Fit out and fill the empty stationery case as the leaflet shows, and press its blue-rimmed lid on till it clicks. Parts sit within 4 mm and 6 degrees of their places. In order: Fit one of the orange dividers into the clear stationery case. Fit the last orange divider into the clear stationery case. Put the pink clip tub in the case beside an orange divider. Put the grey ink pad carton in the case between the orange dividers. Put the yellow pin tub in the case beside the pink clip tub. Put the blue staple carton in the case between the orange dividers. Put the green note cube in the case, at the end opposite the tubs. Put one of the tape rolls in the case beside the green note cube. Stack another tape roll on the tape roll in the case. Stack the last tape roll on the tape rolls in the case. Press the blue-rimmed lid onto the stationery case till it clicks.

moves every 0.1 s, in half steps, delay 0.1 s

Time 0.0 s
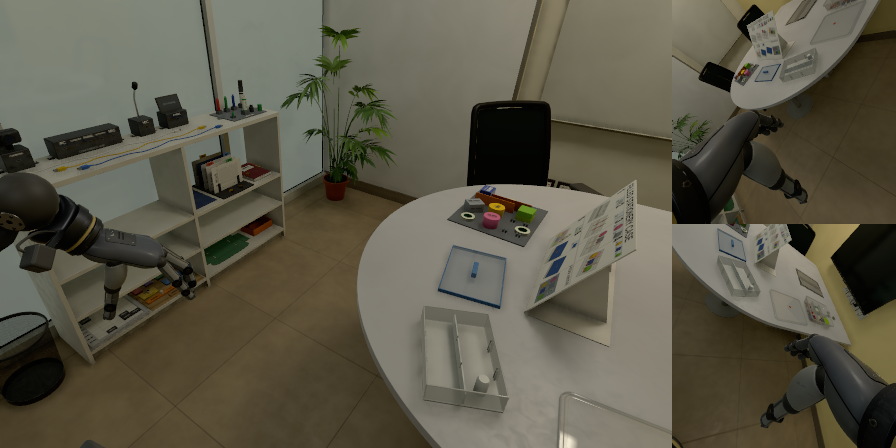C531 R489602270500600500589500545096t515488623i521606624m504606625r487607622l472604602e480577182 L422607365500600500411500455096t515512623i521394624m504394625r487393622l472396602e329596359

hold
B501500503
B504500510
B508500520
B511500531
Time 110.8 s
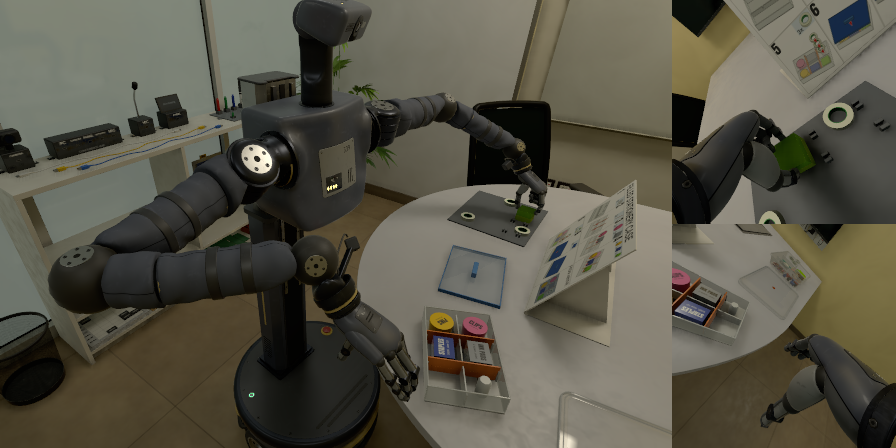C531 R513633356500600500591500458096t515488623i521606624m504606625r487607622l472604602e410588354 L668663553500600500423500564030t515485624i515424625m506457571r490460563l479461557e581581571

L499440498m500500497r500500497
L495430490500502500500m500500497r500500497l500500498
L480434469500506500500t501488499m500500497r500500497l500500498
L466446448499512502500
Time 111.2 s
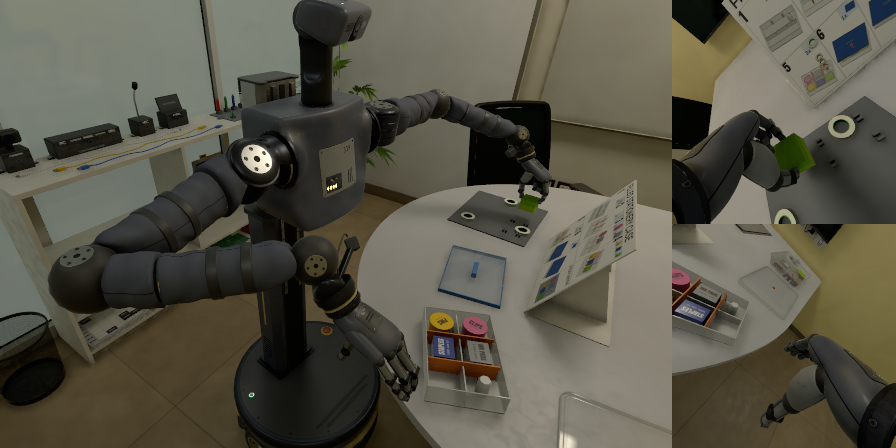C531 R513633356500600500591500458096t515488623i521606624m504606625r487607622l472604602e410588354 L666649550500600500425500566030t515485624i515424625m506456567r490460559l479461554e575579576

L453468427499514502500m500500497r500499498l500499498e469500520
Re498494499 L446488415500514500500e473502519
L444498410500516500500e479502513
L442500409498516499500m500499498r499499499l500499499e487500509
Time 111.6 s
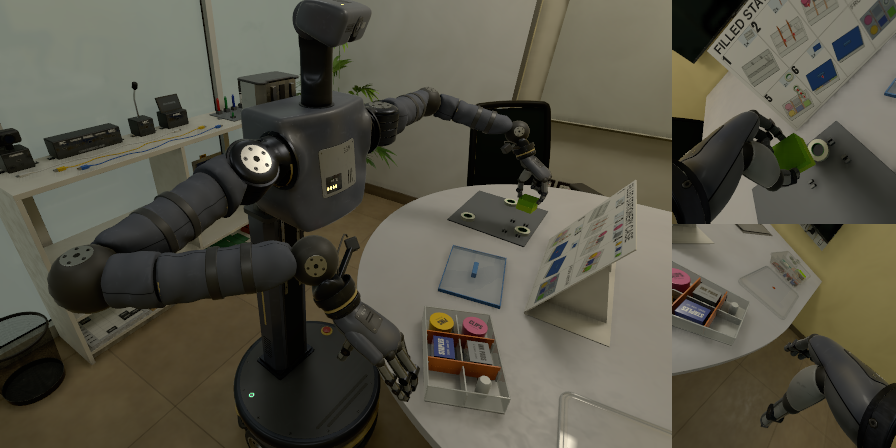C531 R513633355500600500591500458096t515488623i521606624m504606625r487607622l472604602e410587354 L657645535500600500431500573030t515485624i515424625m506456564r491459558l479460552e570579580

L442500409498514501500
L442500409499514502500
L442500409500516500500m500499500r500499499l500499500
L442500409500516500500
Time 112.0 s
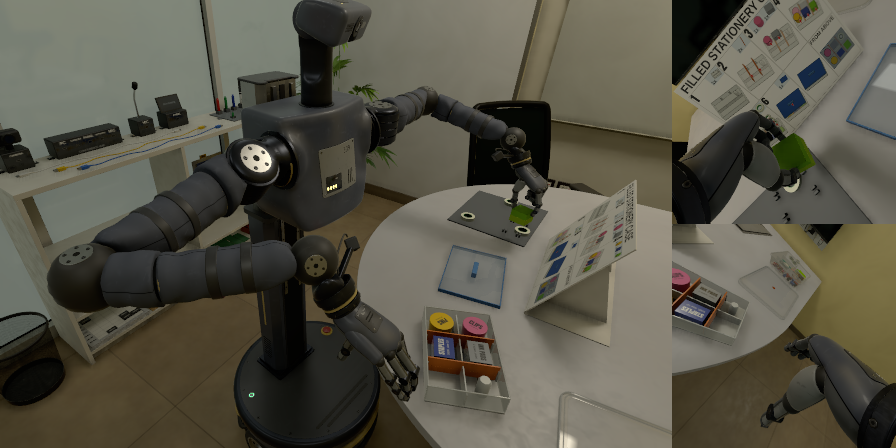C531 R513633356500600500591500458096t515488623i521606624m504606625r487607622l472604602e410587354 L643645515500600500440500580030t515485624i515424625m506455563r490459557l478459551e568578581

L444498410499516502500
L443500412499516502500
L441500411498514499500
L442498409498514499500
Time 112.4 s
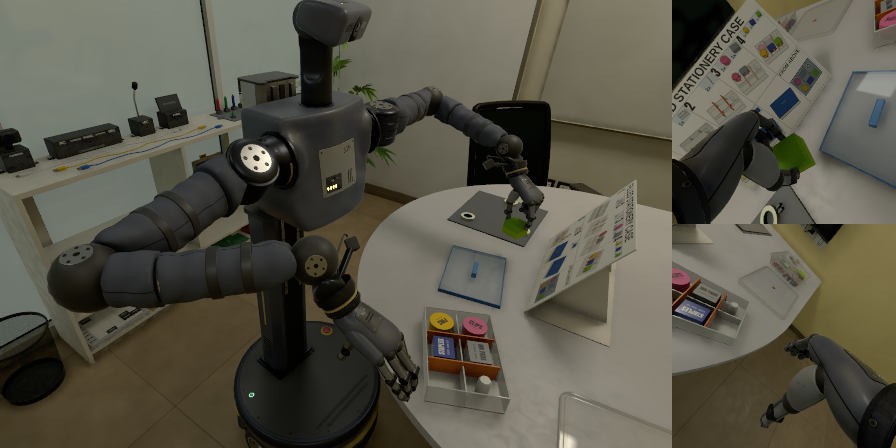C531 R513633356500600500591500458096t515488623i521606624m504606625r487607622l472604602e410587354 L629645493500600500451500587031t515485624i515424625m506455563r490458556l478458551e573578578

L442498409499516502500
L442500409499516502500
L444500410500514500500
L444500410500514500500
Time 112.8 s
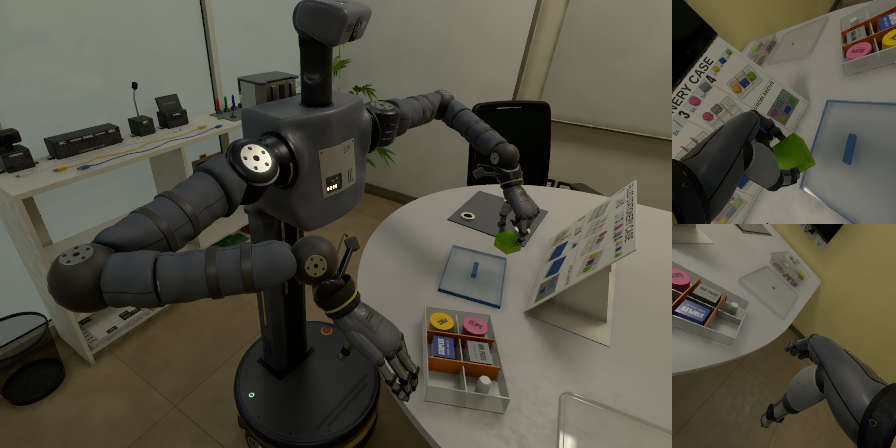C531 R513633356500600500591500458096t515488623i521606624m504606625r487607622l472604602e410587354 L616645473500600500461500592031t515485624i515424625m506455563r490458556l478458551e583580569

L442498409498516499500e550504444
L441498411498516499500e551502436
L443500412500516500500e551502428
L442500409500516500500
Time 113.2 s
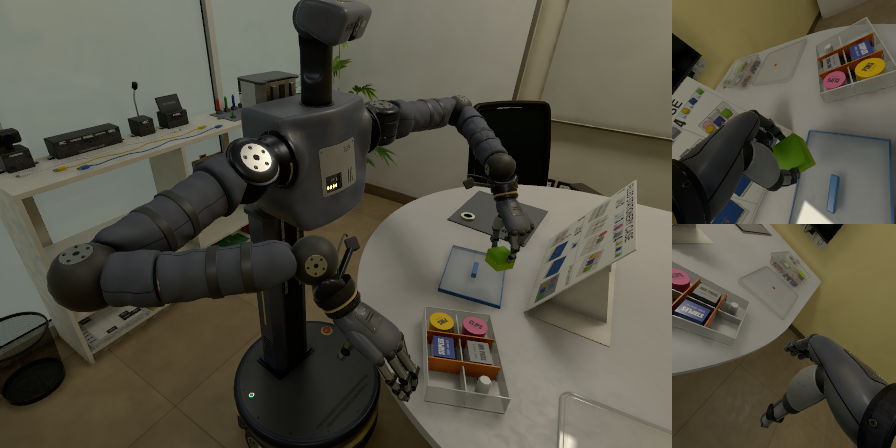C531 R513633356500600500591500458096t515488623i521606624m504606625r487607622l472604602e410587354 L603645453500600500473500596031t515485624i515424625m506455563r490458556l478458551e594581555

L442498409500514500500
L443500412500514500500
L444500410498514501500
L442500409498516501500e528506400
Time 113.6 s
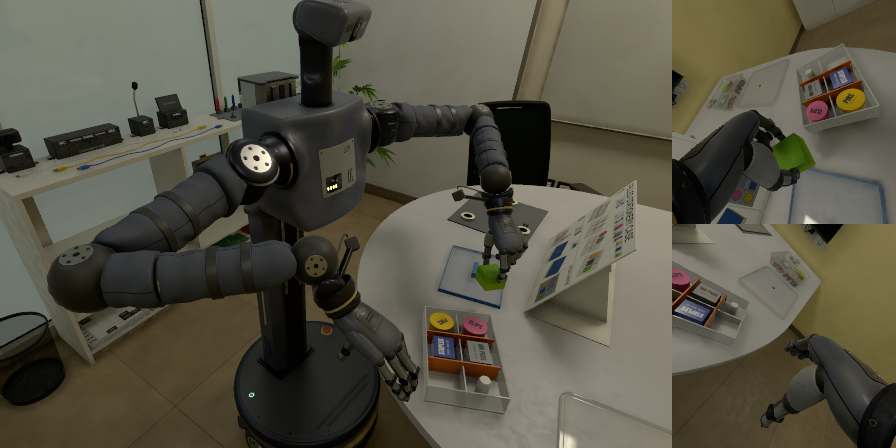C531 R513633356500600500591500458096t515488623i521606624m504606625r487607622l472604602e410587354 L590645433499600500484500599031t515485624i515424625m506455563r490458556l478458551e602583535

L441498411500516500500e523500396
L443498412500514500500e514504391
L443500412500514500500e507510395
L444498410498516499500e500508398
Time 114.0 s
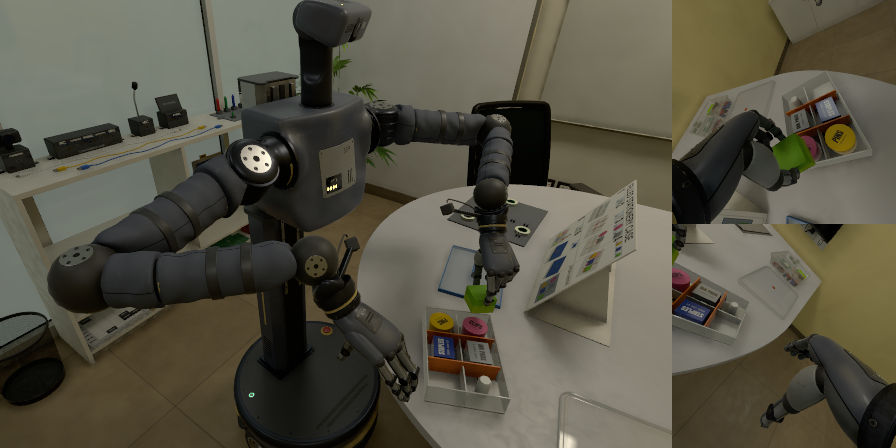C531 R513633355500600500591500458096t515488623i521606624m504606625r487607622l472604602e410587354 L578645416499600500494499600031t515485624i515424625m506455563r490458556l478458551e606583518

L441498411498516499500e492504395
L441498411498514499500
L444500410498514499500
L443502412500514500500
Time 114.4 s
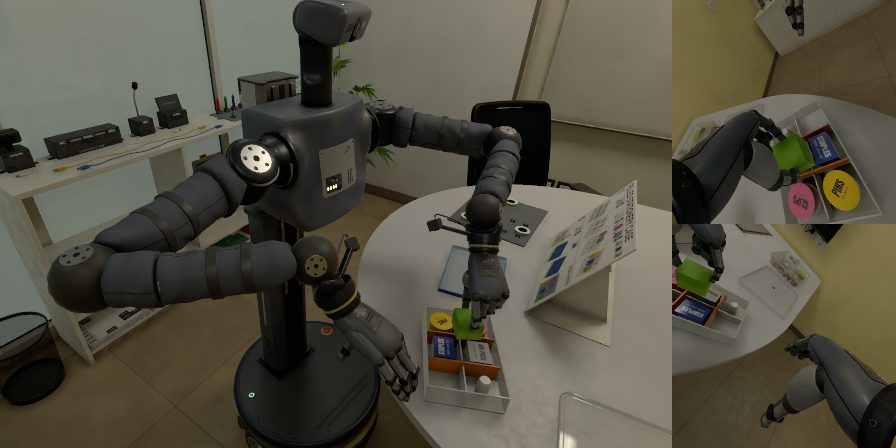C531 R513633355500600500591500458096t515488623i521606624m504606625r487607622l472604602e410587354 L564645393499600500507500600031t515485624i515424625m506455563r490458556l478458551e602585489

L447508419500514500500
L454516430498512499500e468510427
L472526456498508499500e477510453
L489530482
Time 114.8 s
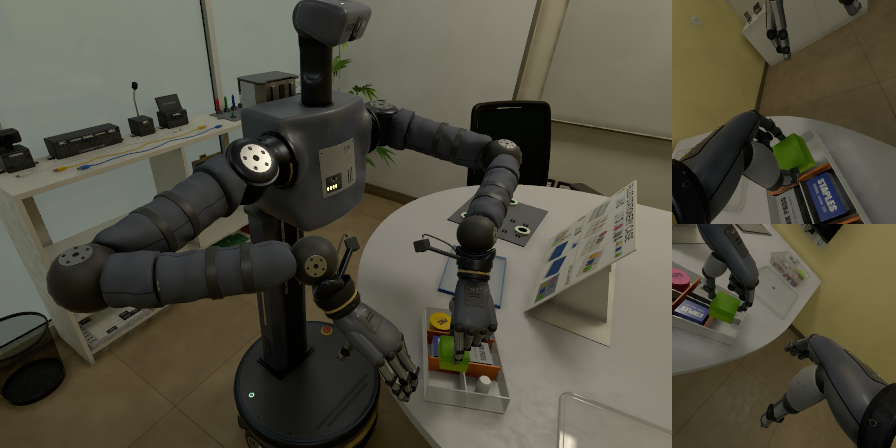C531 R513633355500600500591500458096t515488623i521606624m504606625r487607622l472604602e410587354 L554649378500600500516500599031t515485624i515424625m506455563r490458556l478458551e595588473

L499522498
hold
hold
hold
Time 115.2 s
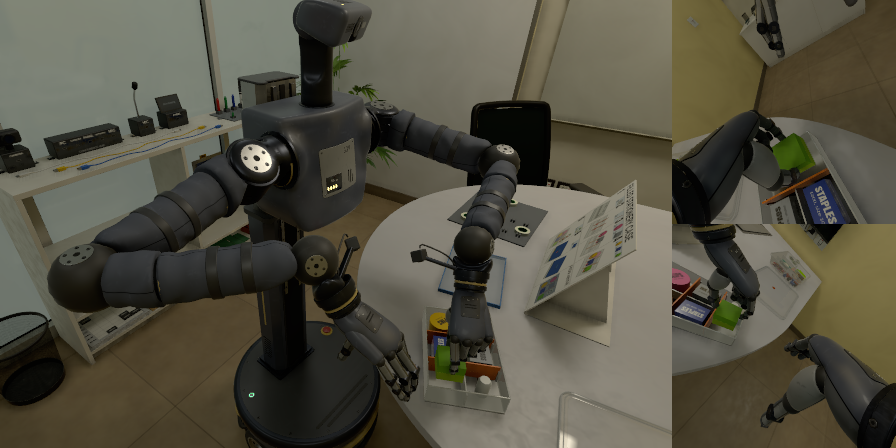C531 R513633356500600500591500458096t515488623i521606624m504606625r487607622l472604602e410587354 L554652378500600500516500599031t515485624i515424625m506455563r490458556l478458551e595589472

L500498500
hold
Lt500487498r500499499
hold
L500502500
L500512500500502500500
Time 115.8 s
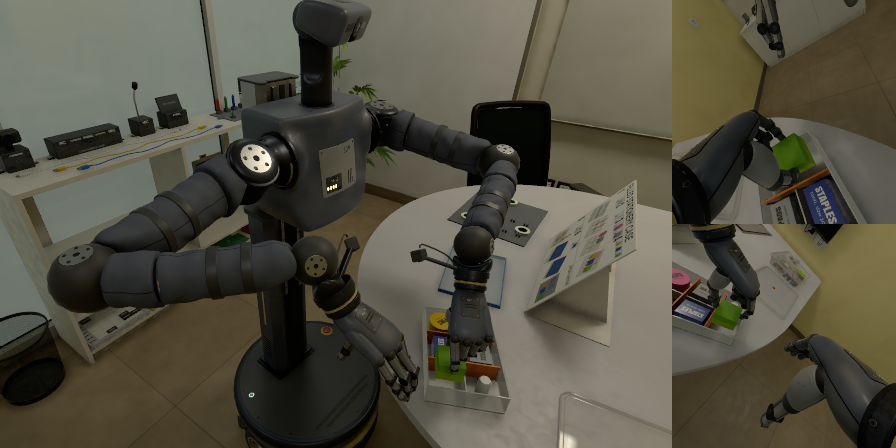C531 R513633355500600500591500458096t515488623i521606624m504606625r487607622l472604602e410587354 L554652378500600500516500599031t515485624i515424625m506455563r490457556l478458551e595589472

L501524498
L501530498
L501532498
L502522501
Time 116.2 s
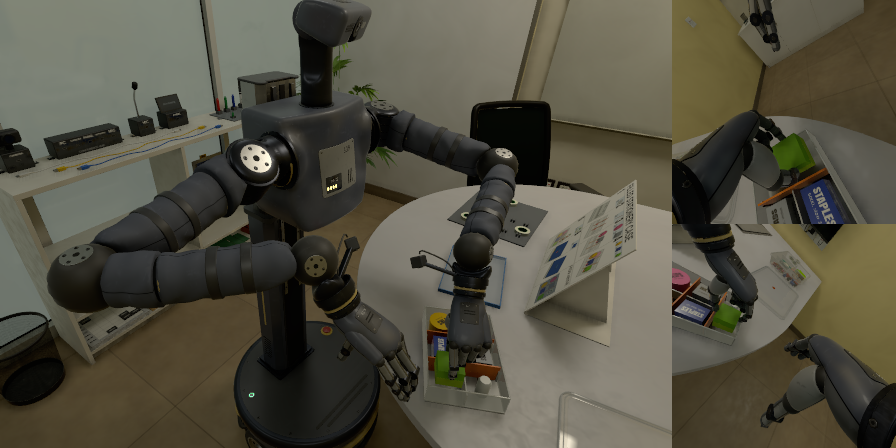C531 R513633355500600500591500458096t515488623i521606624m504606625r487607622l472604602e410587354 L554657378500600500517500599030t515485624i515424625m506455563r490457556l478458551e594593472

L501512502t500491499i501509499
L502506501t500497500i500503500
L500504500t500501500i500499500
Lt500502500i500498500
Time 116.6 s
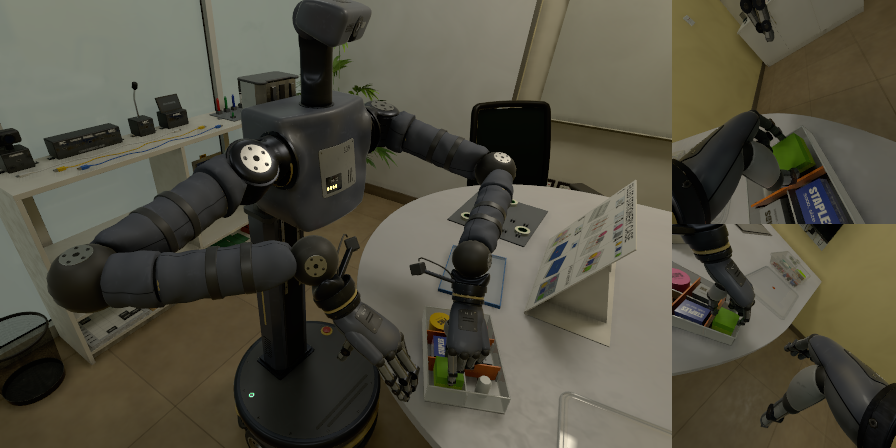C531 R513633356500600500591500458096t515488623i521606624m504606625r487607622l472604602e410587354 L554660378500600500517500599032t514485624i514423626m506455563r490457556l478458551e594594472

Lt500503500i500497500
hold
Lt500501500m500501505r500502504l501502502
L500496500m500502507l501502505
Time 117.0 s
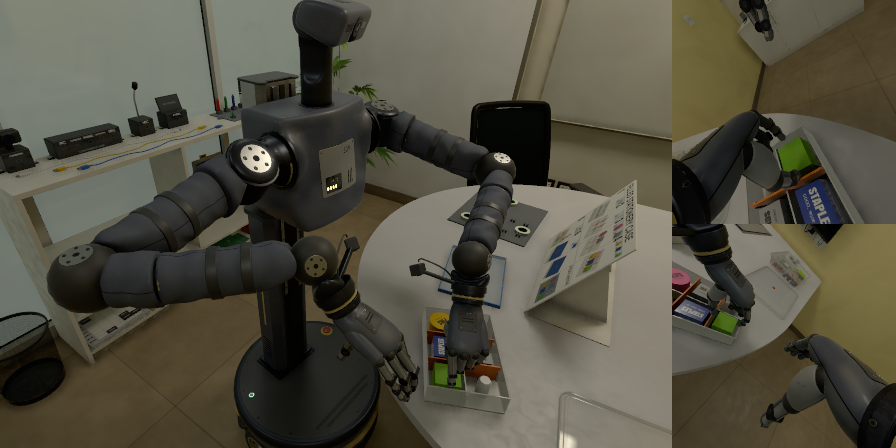C531 R513633355500600500591500458096t515488623i521606624m504606625r487607622l472604602e410587354 L554660378500600500517500599036t514488624i514420625m506455563r490457556l478458551e594594472

L501482504500498500500t501499500m500502508r500502507l500501504
L505466512500496500500t501502500i501497500m500500506l500501503
L517462541500492500500r500500504l500500502
L527468569500488500500t500502500m500500502r500500502e533474562
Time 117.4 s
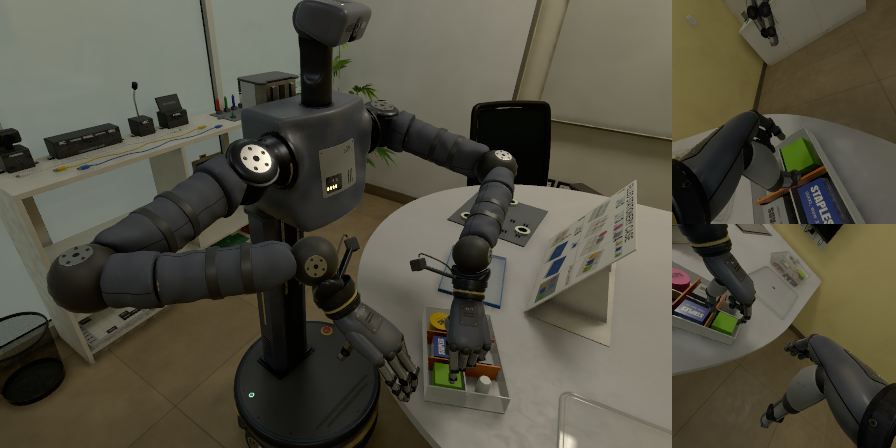C531 R513633355500600500591500458096t515488623i521606624m504606625r487607622l472604602e410587354 L555655380500600500515500599036t515488624i515418625m506457572r490460563l478461556e597591476

L538482589500484500500i500499500r500500502l500500502
L541496598502484501500m500500501r500500502
L541500600502484501500l500500502
L541500600502484501500l501500501
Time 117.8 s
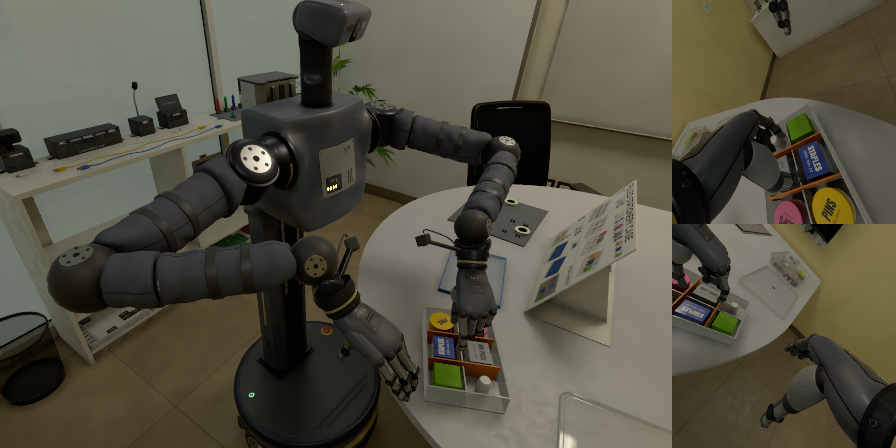C531 R513633356500600500591500458096t515488623i521606624m504606625r487607622l472604602e410587354 L563652399500600500503500600038t515490624i515417625m506457574r490460566l478461558e604589496

L540502602502484501500l501500501e511494608
L540500602500484500500e503486607
L541500600500484500500
L541500600502484501500
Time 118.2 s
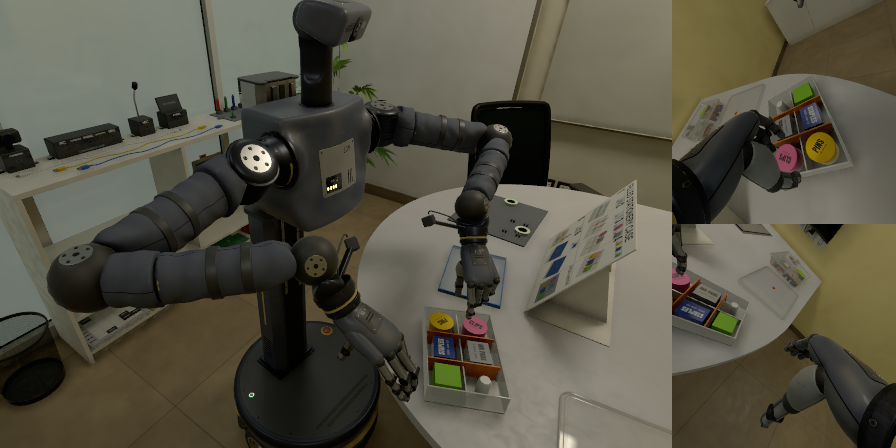C531 R513633356500600500591500458096t515488623i521606624m504606625r487607622l472604602e410587354 L573652422500600499490501600039t515490624i515417625m506456574r490460566l479461559e605588521

L541500600502484501500
L541500598502484501500
L539502600502486501500
L539502600500486500500
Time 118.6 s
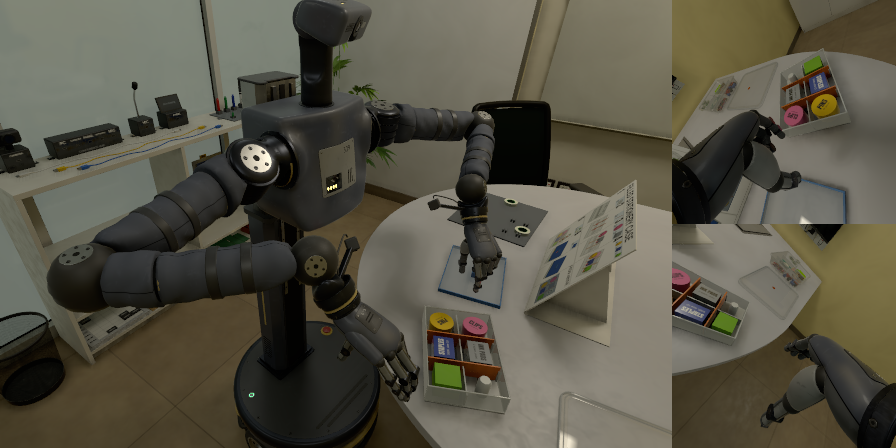C531 R513633356500600500591500458096t515488623i521606624m504606625r487607622l472604602e410587354 L582652444499600500478500598039t515490624i515417625m506456574r490460566l479461559e598585547

L538500601500484500500
L538500601502484501500
L538500601502484501500
L536500601500484500500
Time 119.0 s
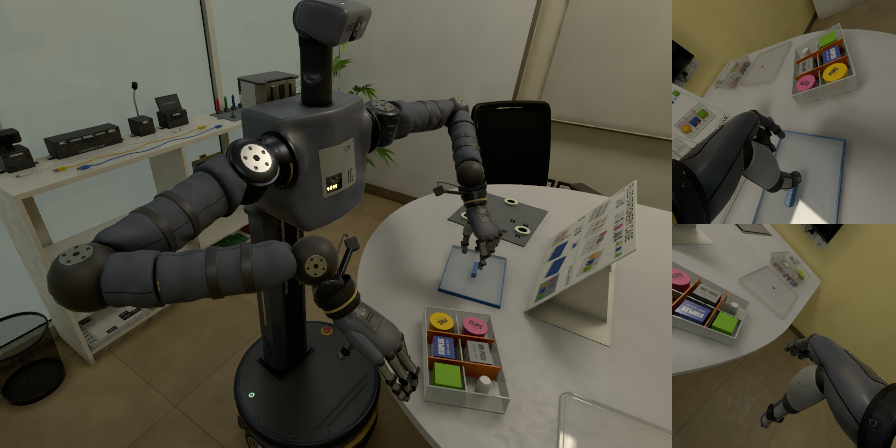C531 R513633356500600500591500458096t515488623i521606624m504606625r487607622l472604602e410587354 L591652466499600500467500594039t515490624i515417625m506456574r490460566l479461559e583581569

L534500602500484500500
L533500604502484499500e413478566
L531500604502484499500e412482555
L529500603500484500500e413482545
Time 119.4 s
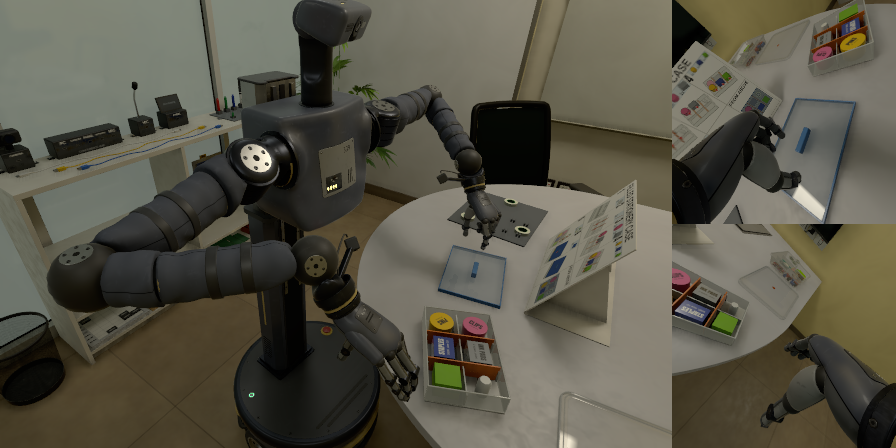C531 R513633356500600500591500458096t515488623i521606624m504606625r487607622l472604602e410587354 L599652489500600500455500589039t515490624i515417625m506456574r490460566l479461559e563576584

L529500603500484500500
L529500605500484500500
L529500605500484500500e436478518
L527500604502484501500e438486517
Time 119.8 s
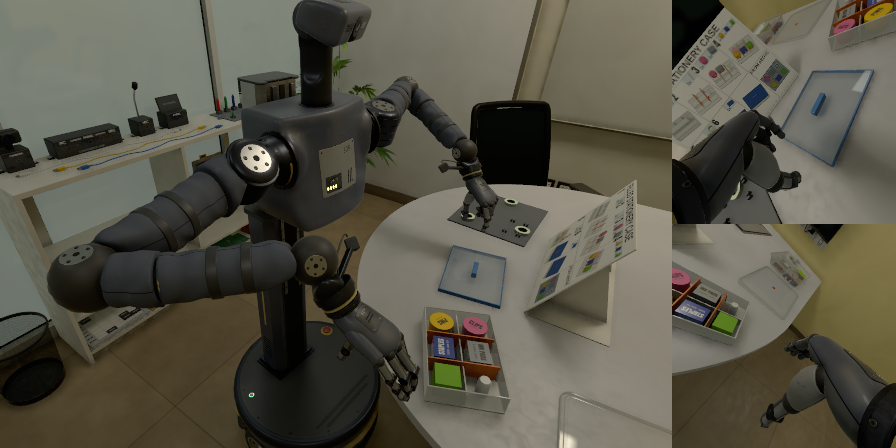C531 R513633356500600500591500458096t515488623i521606624m504606625r487607622l472604602e410587354 L605652512500600500444500583039t515490624i515417625m506456574r490460566l479461559e547570591

L527500604502484501500e443494514
L527502604500484500500e451502510
L527502604500484500500e453512509
L525506602502484501500
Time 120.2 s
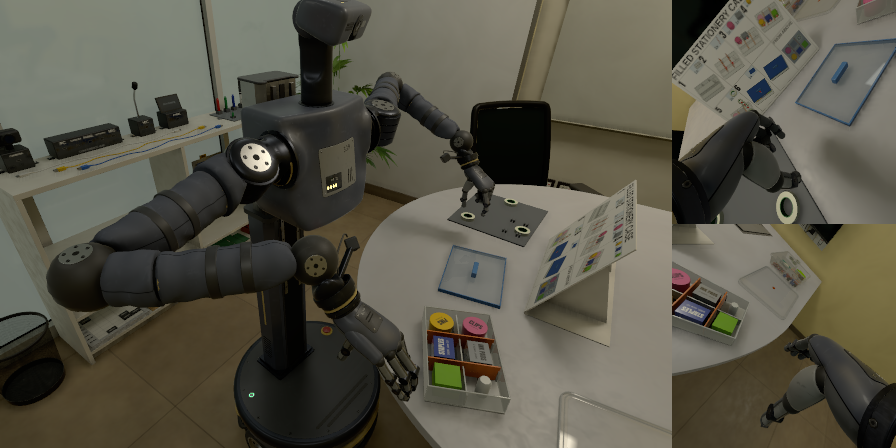C531 R513633356500600500591500458096t515488623i521606624m504606625r487607622l472604602e410587354 L612652535500600499434500575039t515490624i515417625m506456574r490460566l479461559e535571593

L522524584500486500500
L517542562500488500500
L510548535
L503542511
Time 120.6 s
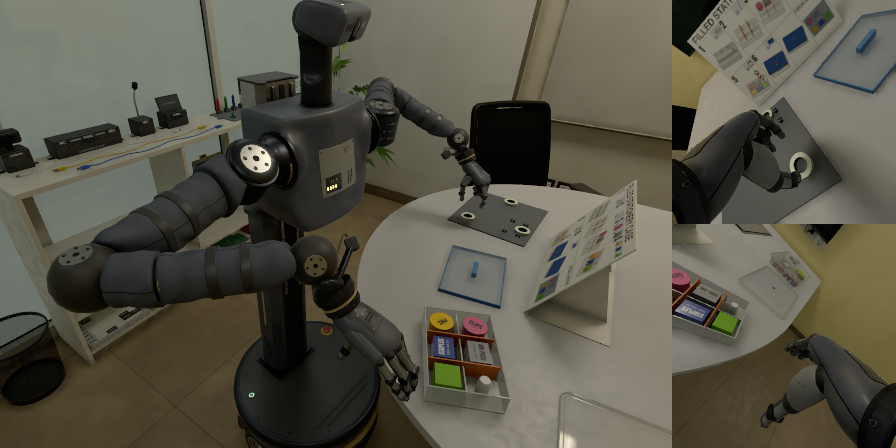C531 R513633356500600500591500458096t515488623i521606624m504606625r487607622l472604602e410587354 L616658552499600499427500568039t515490624i515417625m506456574r490460566l479461559e534576594

L500522500
L500506500
hold
hold
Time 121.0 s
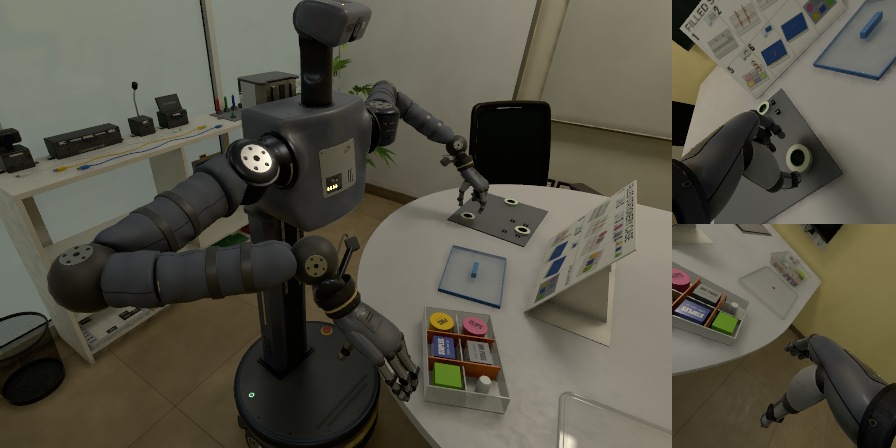C531 R513633356500600500591500458096t515488623i521606624m504606625r487607622l472604602e410587354 L616663552499600500427500568039t515490624i515417625m506456574r490460566l479461559e535577594

hold
L498512499
L498524501501500498500
L499530502
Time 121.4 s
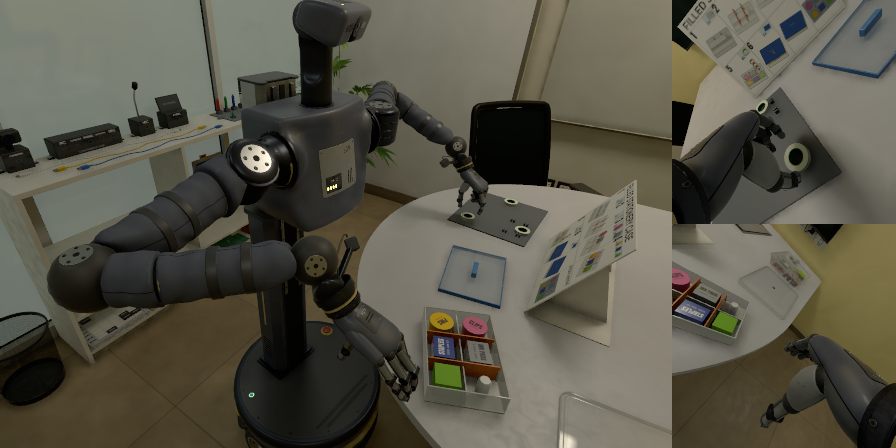C531 R513633356500600500591500458096t515488623i521606624m504606625r487607622l472604602e410587354 L616665553500600500427500568039t515490624i515417625m506456574r490460566l479461559e535578594

L500530500t500496500i500504500
L500524500t500495500i500505500
L500516500i500505500
L500508500t500496500i500505500
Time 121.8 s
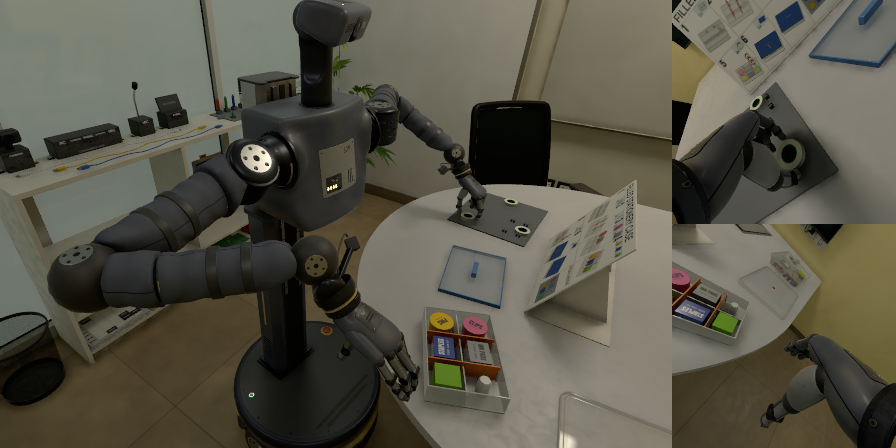C531 R513633356500600500591500458096t515488623i521606624m504606625r487607622l472604602e410587354 L616671553500600500427500568032t515486624i515421626m506456574r490460566l479461559e537580593

Lt500496500i500505500
Li500505500
L500500500t500498500i500503500
Lt501493499i501507499m500500498r500500498l500500499
Lt501489498i501511498m500500497r500500497l500500497
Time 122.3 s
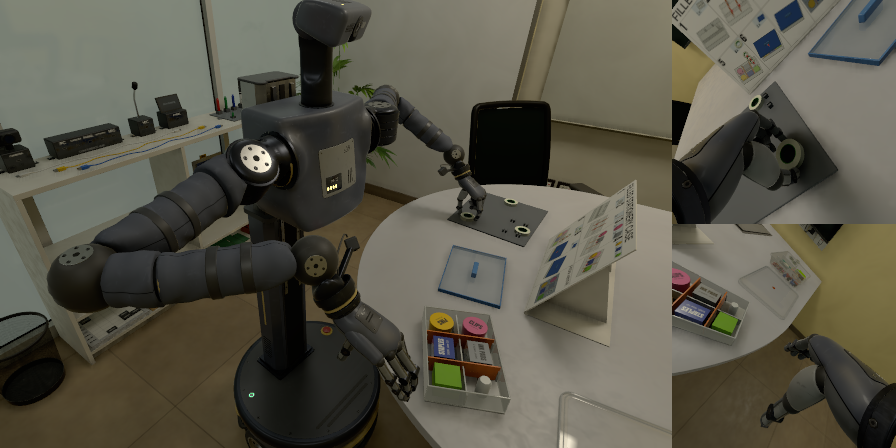C531 R513633356500600500591500458096t515488623i521606624m504606625r487607622l472604602e410587354 L616671553500600500427500568029t515484625i515424626m506456574r490460566l479461559e537580593

L500498500t501489498m500500497
L500482500t500487498i501512498m500500497r500500497l501499497
L500460500m500500497r500500497
L499442498m500500497r500500497l501499498
